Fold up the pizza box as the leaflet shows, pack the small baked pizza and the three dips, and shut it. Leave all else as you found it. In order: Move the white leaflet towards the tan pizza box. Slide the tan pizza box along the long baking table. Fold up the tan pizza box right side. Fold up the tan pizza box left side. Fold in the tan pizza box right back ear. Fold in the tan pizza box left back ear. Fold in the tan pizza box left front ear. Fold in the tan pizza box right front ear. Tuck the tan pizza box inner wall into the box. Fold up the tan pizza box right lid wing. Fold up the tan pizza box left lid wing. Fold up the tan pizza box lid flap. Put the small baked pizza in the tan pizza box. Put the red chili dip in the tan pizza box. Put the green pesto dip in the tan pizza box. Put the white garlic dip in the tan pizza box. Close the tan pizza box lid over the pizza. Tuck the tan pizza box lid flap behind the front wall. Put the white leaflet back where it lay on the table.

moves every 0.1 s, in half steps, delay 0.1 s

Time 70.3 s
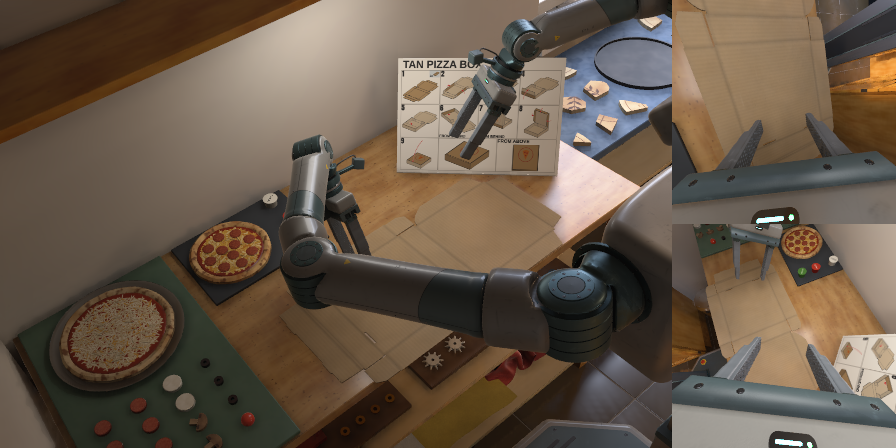C545 R545759561453587483485511598084e659682582 L486793513530590467549456425080e469728449

R470554367519480482500
R470554367519482482500
R470554367519482482500
R470554367518482483500e345480440
R471554368518480483500
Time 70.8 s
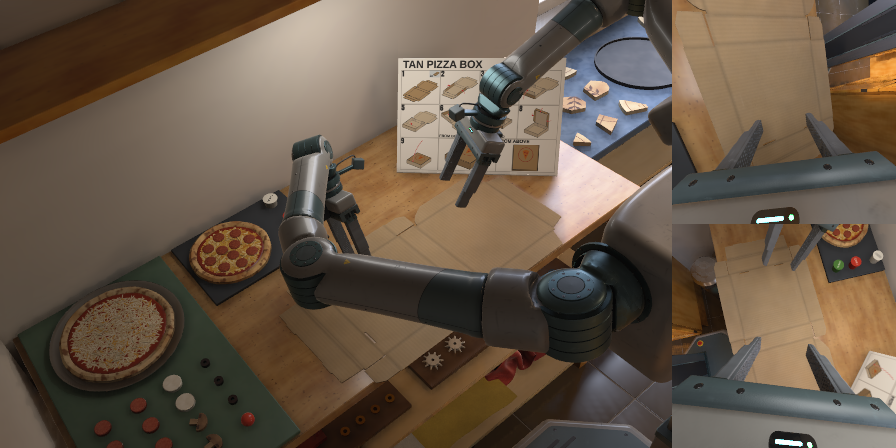C545 R539770535466593489473502596084e632674576 L486793513530590467549456425080e469728449

R471552368519480484500
R470552370519480484500
R470552370518480483500
R470552370518482483500e353516389
R470552370518482483500e359518378
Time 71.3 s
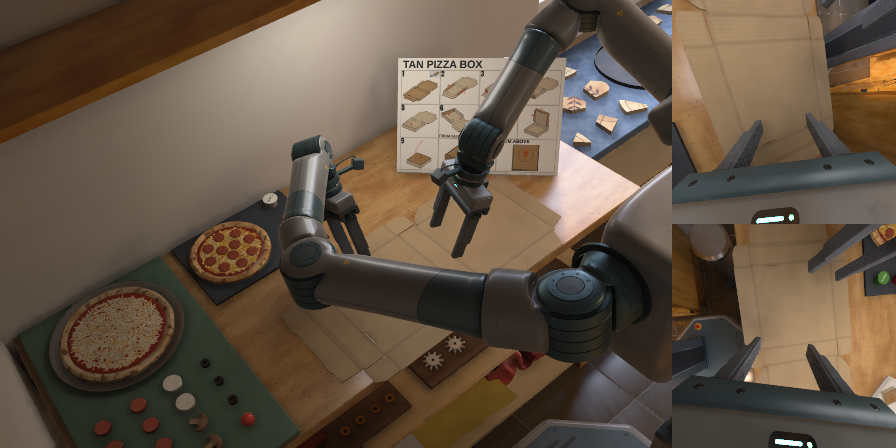C545 R532781510478598498460493592084e602672560 L486793512530590467549456425080e469728449

R470552370519480484500e366526372
R472550374519480484500e379538374
R477544388515484486500e402562401
R481536408513486490500e428578433 L503498500
R490522440508492493500e455568464
